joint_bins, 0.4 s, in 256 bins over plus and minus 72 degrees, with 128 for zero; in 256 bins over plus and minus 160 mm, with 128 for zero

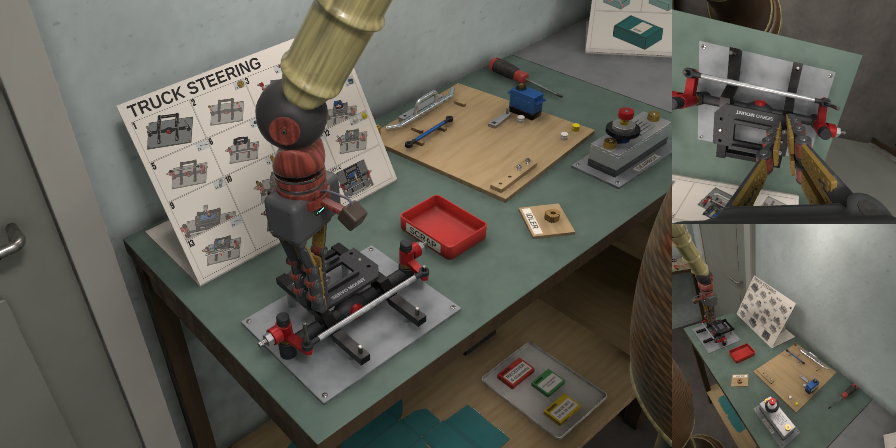R joints -47 33 37 79 0 31 28, 436 441 957, -1 -1 -100, -34 94 0, 8. Torso joints 415. Base. Camera -200 773 1621, 68 -40 -61, -55 -83 -7

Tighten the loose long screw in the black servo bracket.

128 128 128 128 128 128 184 26 128 128 128 128
